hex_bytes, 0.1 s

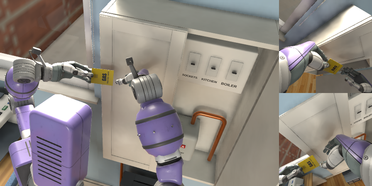R -10 579 721, -66 57 49, 67 16 73, 34, tips 15 23 125, 21 71 125, 4 71 125, -12 72 122. L -132 606 772, 96 8 -27, -23 -33 -92, 0, tips 15 -44 123, 20 -54 125, 2 -51 125, -12 -46 120. Camera 1031, 5 66 75, 100 -7 0

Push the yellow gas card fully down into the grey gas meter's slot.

800800800800800800A75800800800800800800800800800800800800809809803800800800FFF800800800800800800800800800800800800
